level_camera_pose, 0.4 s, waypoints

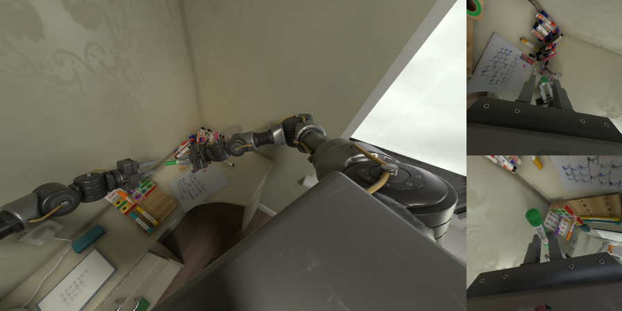R -241 576 454, -89 44 8, 21 56 -81, 15. L -351 540 392, 44 51 74, 14 -85 51, 34. Base. Camera 758, 0 76 65, 100 0 0
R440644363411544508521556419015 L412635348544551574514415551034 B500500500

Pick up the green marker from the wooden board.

R445640369409541500528563428000 L423634355556535575499410543034
